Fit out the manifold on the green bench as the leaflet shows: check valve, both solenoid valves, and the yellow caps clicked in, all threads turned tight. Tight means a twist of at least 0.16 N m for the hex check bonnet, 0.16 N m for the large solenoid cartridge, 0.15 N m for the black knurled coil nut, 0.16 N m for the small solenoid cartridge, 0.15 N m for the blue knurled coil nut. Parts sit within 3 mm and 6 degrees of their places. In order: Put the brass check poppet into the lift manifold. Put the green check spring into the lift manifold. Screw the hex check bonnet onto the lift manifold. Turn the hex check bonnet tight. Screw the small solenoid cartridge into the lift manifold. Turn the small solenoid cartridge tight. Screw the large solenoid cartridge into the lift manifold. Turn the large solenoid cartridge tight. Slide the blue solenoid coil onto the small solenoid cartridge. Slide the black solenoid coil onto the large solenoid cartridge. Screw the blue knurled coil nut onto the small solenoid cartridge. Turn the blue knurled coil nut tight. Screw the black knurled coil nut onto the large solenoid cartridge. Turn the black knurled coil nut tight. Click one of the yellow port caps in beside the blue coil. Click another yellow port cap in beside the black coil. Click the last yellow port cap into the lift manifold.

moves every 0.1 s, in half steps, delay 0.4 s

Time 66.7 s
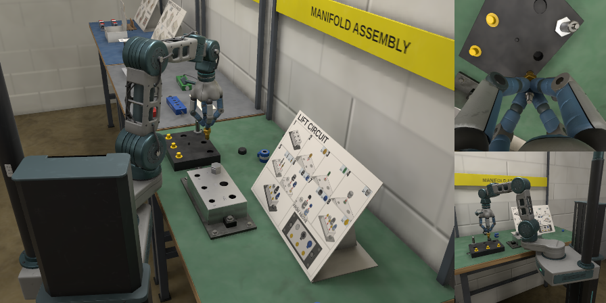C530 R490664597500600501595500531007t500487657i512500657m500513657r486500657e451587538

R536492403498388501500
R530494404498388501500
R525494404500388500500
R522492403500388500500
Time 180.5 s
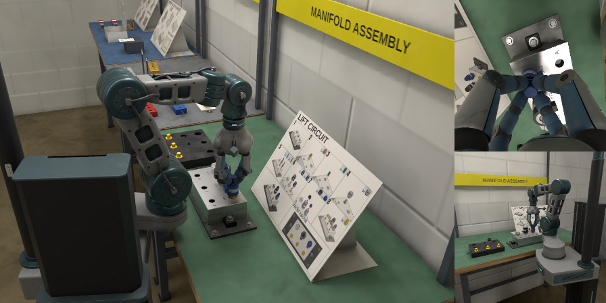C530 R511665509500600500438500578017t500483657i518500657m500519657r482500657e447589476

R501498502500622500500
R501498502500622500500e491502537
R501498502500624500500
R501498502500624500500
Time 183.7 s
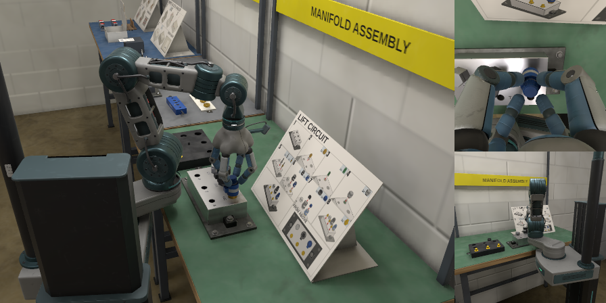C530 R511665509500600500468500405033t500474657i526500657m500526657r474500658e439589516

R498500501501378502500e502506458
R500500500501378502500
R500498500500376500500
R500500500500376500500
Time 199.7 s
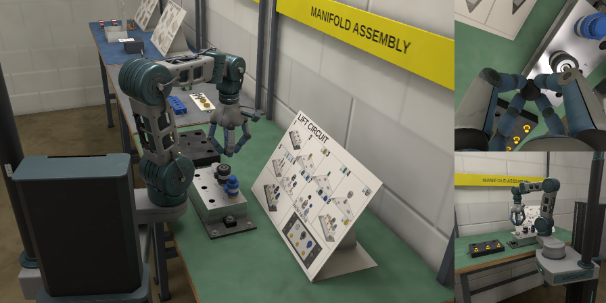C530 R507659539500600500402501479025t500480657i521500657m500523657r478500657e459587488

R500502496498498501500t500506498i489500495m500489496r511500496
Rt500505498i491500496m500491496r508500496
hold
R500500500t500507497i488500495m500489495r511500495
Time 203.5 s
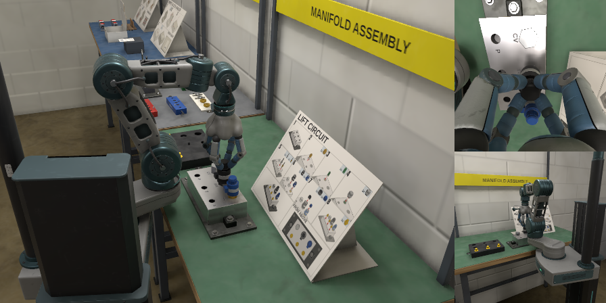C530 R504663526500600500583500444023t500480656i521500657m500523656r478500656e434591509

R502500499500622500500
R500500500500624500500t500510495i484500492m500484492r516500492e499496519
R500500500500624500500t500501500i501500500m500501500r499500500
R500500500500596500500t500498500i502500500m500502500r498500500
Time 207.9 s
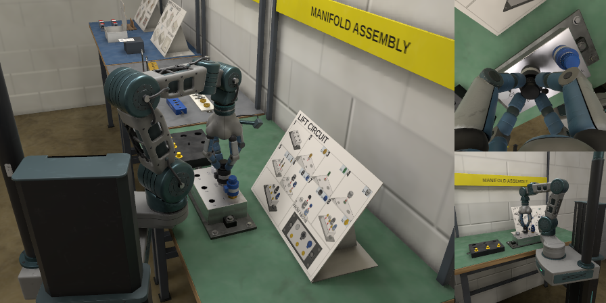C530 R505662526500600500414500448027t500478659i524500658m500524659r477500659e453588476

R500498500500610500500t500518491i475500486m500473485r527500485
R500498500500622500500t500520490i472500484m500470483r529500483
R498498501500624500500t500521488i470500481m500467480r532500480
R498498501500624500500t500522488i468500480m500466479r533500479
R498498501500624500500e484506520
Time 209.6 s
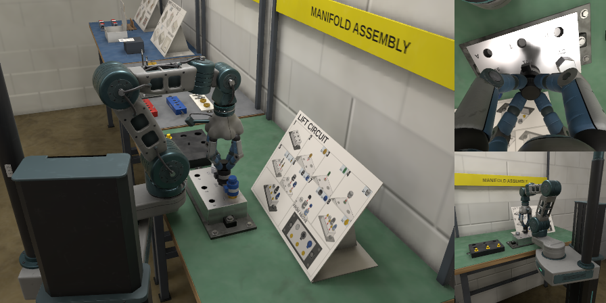C530 R504663526500600500573500569023t500480657i521500657m500522658r479500658e439591496

R503498501500624500500
R502498499500624500500
R502498499500624500500
R500498500499624498500e491498530
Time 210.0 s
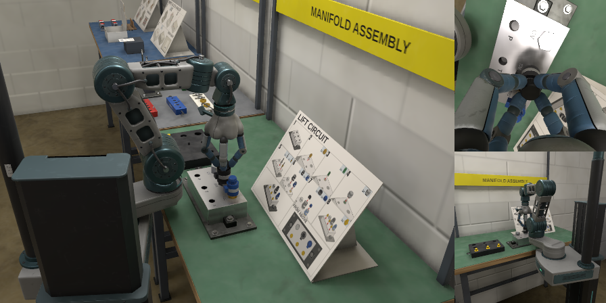C530 R504663526500600500599500486023t500480657i521500657m500522658r479500658e436591505

R500498500499622498500
R500498500500622500500
R500498500502624499500
R499498498500624500500t500511495i483500492m500482491r518500491
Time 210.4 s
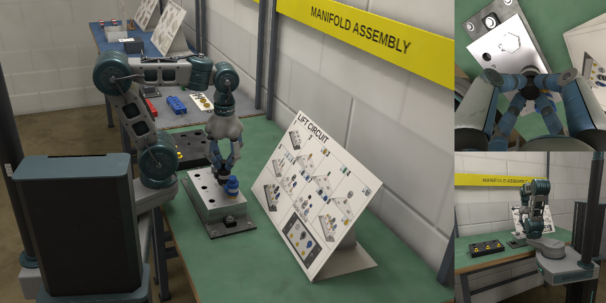C530 R504663526500600500551500414023t500480657i521500657m500522658r479500658e434590513

R499498498499624498500t500499500i501500500m500499500r501500500
R499498498500596500500t500498500i502500500m500502500r498500500
R498498501500548500500t500496500i504500500m500504500r496500500
R500500500500514500500t500493499i507500499m500507499r493500499
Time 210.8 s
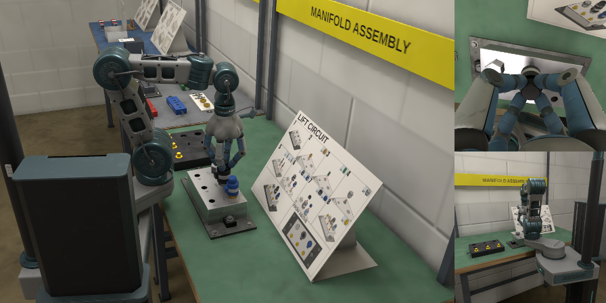C530 R505663526500600500464500407023t500480657i521500657m500522658r479500658e433589520

Rt500493499r493500499
Rt500496500i504500500m500503500r496500500
R500500500500490500500i501500500m500501500r499500500
R500500500500450500500e500502484
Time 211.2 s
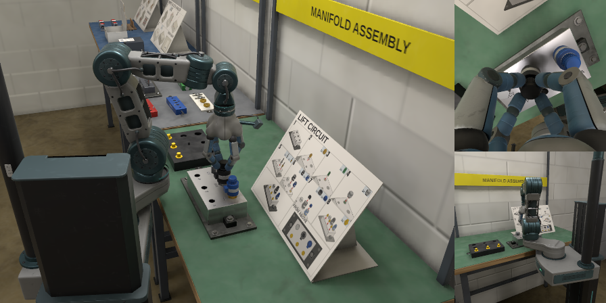C530 R504663526500600500414500448029t500476658i524500658m500524658r476500658e433588523

R500500500500404500500
R500500500500382500500
R498500501500378500500
R498500501500376500500
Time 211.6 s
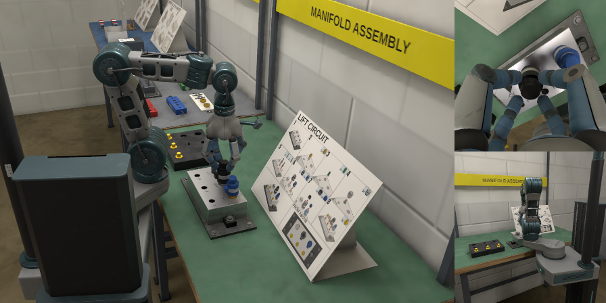C530 R505663526500600500415500447040t500470657i530500657m500529658r471500658e433588523

R501500497500376500500
R502500499500376500500e508506464
R500498500500376500500
R500500500500376500500
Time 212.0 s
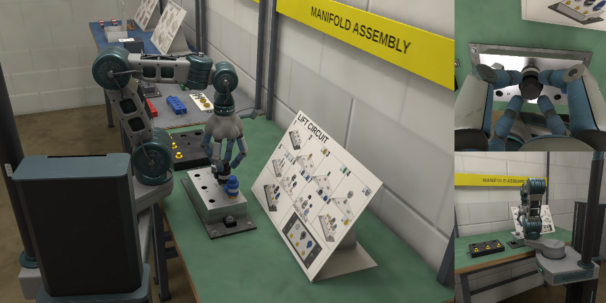C530 R504663526500600500476500403040t500471657i530500657m500529658r471500658e433589519

R500500500500378500500
R500500500500378500500
R500500500498376501500e516504455
R500500500498376501500
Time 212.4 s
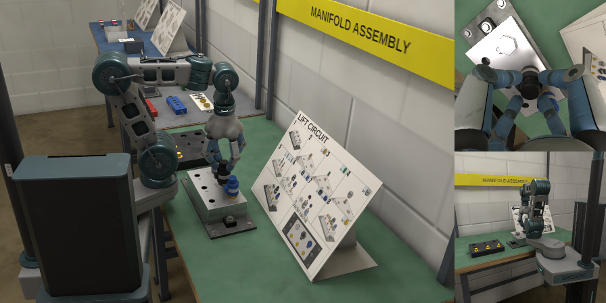C530 R504663526500600500561500421040t500471657i530500657m500529658r471500658e434590511

R500500500501378502500
R500500500501378502500
R500500500500376500500
R500500500500376500500
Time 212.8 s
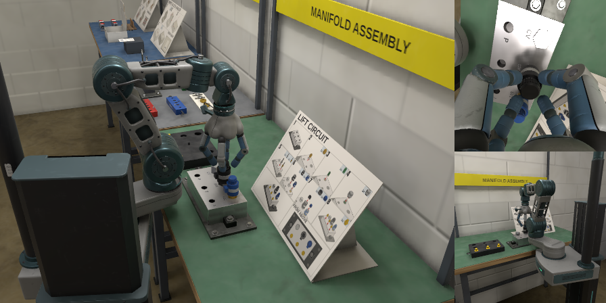C530 R504663526501600500600499499040t500471657i530500657m500529658r471500658e436591503

R500500500500378500500
R500500500500378500500
R500498500500376500500
R500498500500376500500
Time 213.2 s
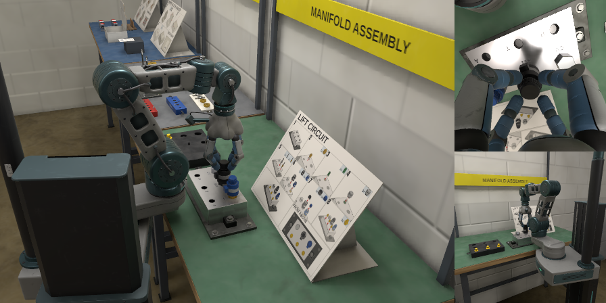C530 R504663526500600500563500578040t500471657i530500657m500529658r471500658e440591495

R500500500500378500500
R500500500500378500500
R500500500500376500500
R500500500500376500500
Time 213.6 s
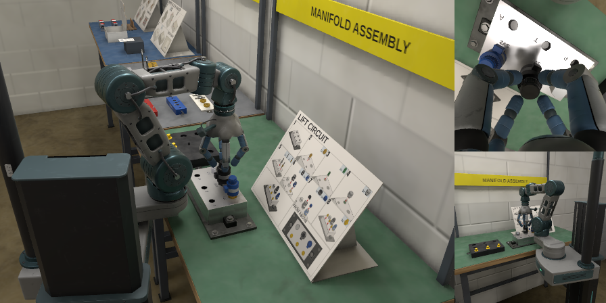C530 R504663526500600500479500598040t500471657i530500657m500529658r471500658e444591487

R500500500500378500500t500505500i495500500m500494500r505500500
R500500500500378500500
R500500500500384500500t500505500r505500500
R500500500500426500500t500505500i495500500m500494500r505500500
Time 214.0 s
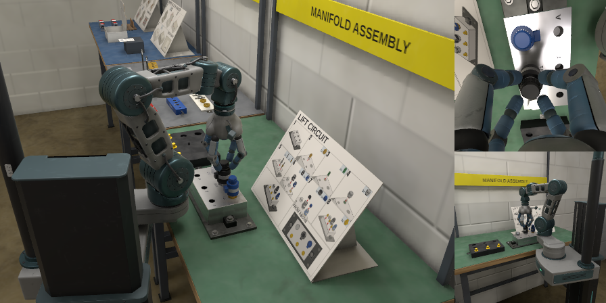C530 R504663526500600500410500544040t500471657i530500657m500529658r471500658e449590481

R500500500500472500500t500505500i495500500m500494500r505500500
Rt500501500i495500500m500499500r506500500
Rt500504498i494500497m500492496r507500497
Rt500512493i482500490m500480489r519500490
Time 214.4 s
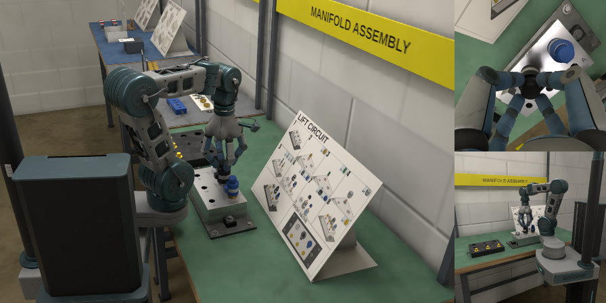C530 R504663526500600500409500459030t500475657i525500657m500525658r475500658e453589476

R500500500500528500500t500520489i471500483m500469482r529500482
R500500500500574500500t500521489i469500481m500467480r532500480
R500498500500610500500t500520489r531500480
R500498500500622500500e484504513
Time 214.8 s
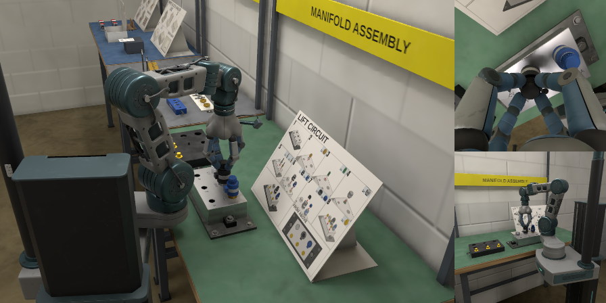C530 R504663526500600500414500448026t500478658i523500658m500523658r478500658e453588476

R500498500500624500500
R500498500500624500500
R500498500499624498500
R500498500499624498500
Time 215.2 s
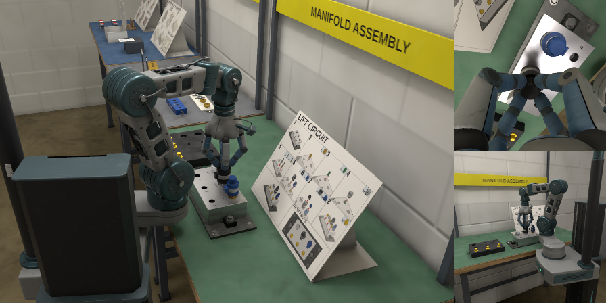C530 R504663526500600500400500503023t500479656i522500657m500521657r479500657e452589478

R498498501500624500500
R500498500500624500500
R500498500500622500500
R498498501500622500500
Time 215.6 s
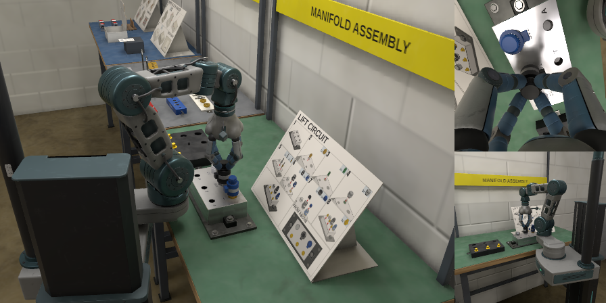C530 R504663526500600500440500580023t500479656i522500657m500521657r479500657e448590482

R498498501500624500500
R498498501500624500500
R500498500500624500500
R500498500500622500500
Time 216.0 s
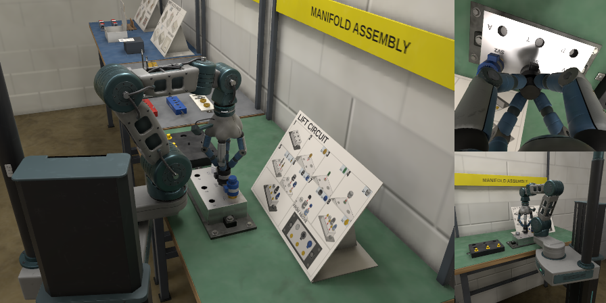C530 R504663526500600500525500597023t500479656i521500657m500521657r479500657e443591489

R501498502500622500500
R501498502500624500500e491496537
R500498500500624500500
R500498500500624500500
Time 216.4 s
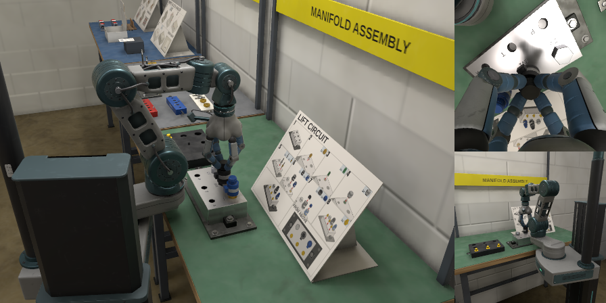C530 R504663526500600500591500541023t500479656i521500657m500521657r479500657e438591498

R501498502500624500500
R500498500500622500500
R500498500500622500500
R500498500500624500500
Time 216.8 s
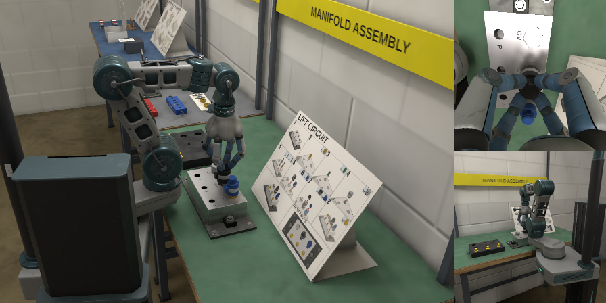C530 R504663526500600500589500454023t500479656i521500657m500521657r479500657e435591507

R500498500500624500500e497496524
R500498500499624498500
R500498500500624500500t500510495i484500492m500483491r517500491
R500498500500624500500t500501500i501500500m500501500r501500500
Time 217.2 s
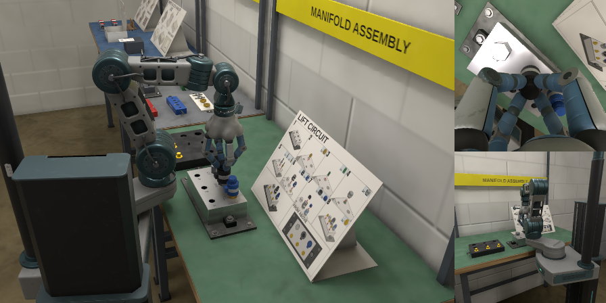C530 R504663526500600500520500402023t500479656i521500657m500521657r479500657e434590515

R500498500500596500500t500498500i502500500m500502500r498500500
R500498500500548500500t500496500i504500500m500504500r496500500
Rt500494500i505500500m500506500r493500500
Rt500494500i505500500m500506499r494500499
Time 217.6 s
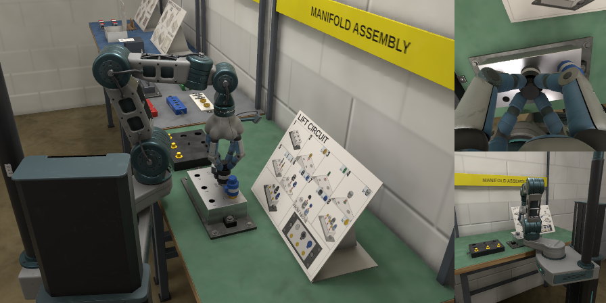C530 R504663526500600500435500424024t500479657i522500657m500522657r479500657e433589521

Rt500497501m500504500r496500500
R498500501500492500500m500501500
R500500500500450500500
R500500500500404500500
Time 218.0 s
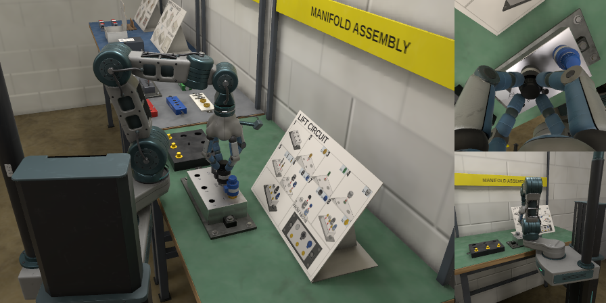C530 R505663526500600500414500449035t500473657i527500657m500527658r473500658e433588523

R500500500500382500500e501506472
R500500500500378500500
R499500498500376500500
R500500500500376500500
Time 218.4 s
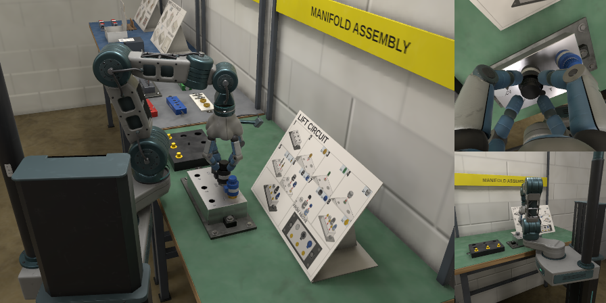C530 R504663526500600500429500430039t500471658i529500657m500529658r471500658e433588523

R500500500500376500500
R500500500500376500500e507506462
R500500500500376500500
R500500500501378502500
